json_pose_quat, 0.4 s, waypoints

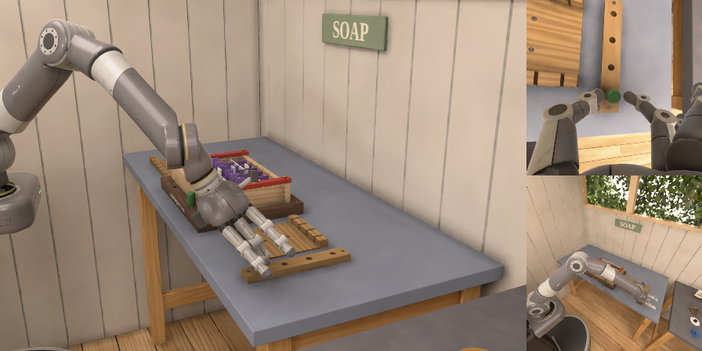R 646 -469 55, 50 -13 -85, 13 -97 23, 33, tips 0 -29 176, 30 124 157, 0 27 178, -30 123 159. Base. Camera 381 -1495 575, 25 92 -31, 96 -27 -2
{"arm": {"position": [0.646, -0.469, 0.055], "rotation": [0.094, 0.958, 0.093, 0.253], "gripper": 0.033, "thumb": [0.000, -0.029, 0.176], "index": [0.030, 0.124, 0.157], "middle": [0.000, 0.027, 0.178], "ring": [-0.030, 0.123, 0.159]}, "base": [0.000, 0.000, 0.000]}

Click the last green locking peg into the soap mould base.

{"arm": {"position": [0.646, -0.468, 0.055], "gripper": 0.022, "thumb": [0.000, -0.024, 0.176], "middle": [0.000, 0.020, 0.178], "ring": [-0.030, 0.125, 0.157]}}
